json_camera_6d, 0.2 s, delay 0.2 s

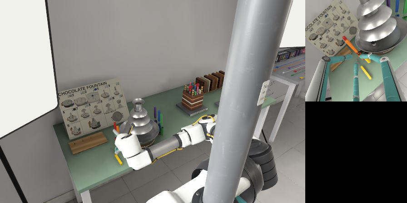R -173 202 1137, -28 10 95, 57 82 8, 29, tips 0 -21 200, 18 10 200, -18 10 200. Base. Camera 907, 1 -85 -52
{"arm": {"position": [-0.173, 0.202, 1.137], "rotation": [0.770, -0.570, 0.288, 0.572, 0.816, 0.084], "gripper": 0.029, "thumb": [0.000, -0.021, 0.200], "index": [0.018, 0.010, 0.200], "middle": [-0.018, 0.010, 0.200]}, "base": [0.000, 0.000, 0.000]}

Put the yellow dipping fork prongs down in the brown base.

{"arm": {"position": [-0.178, 0.222, 1.136], "rotation": [0.978, 0.122, 0.167, -0.034, 0.892, -0.450], "gripper": 0.029, "thumb": [0.000, -0.021, 0.199], "index": [0.018, 0.010, 0.199], "middle": [-0.018, 0.010, 0.199]}, "base": [0.000, 0.000, 0.000]}
